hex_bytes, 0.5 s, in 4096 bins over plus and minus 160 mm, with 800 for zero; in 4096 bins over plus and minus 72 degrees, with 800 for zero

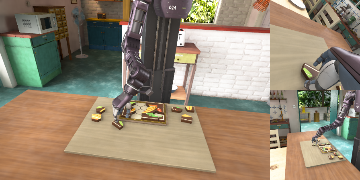R -40 445 561, 0 100 0, -81 0 -58, 25, tips 12 13 104, 12 66 106, 6 37 62, -8 34 55, -18 33 50. Base. Camera 497, 2 48 88, 100 -4 0

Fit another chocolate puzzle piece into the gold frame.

7CD88A8357FF80484CAFF800800800800800800800800800800800800800800800800800800
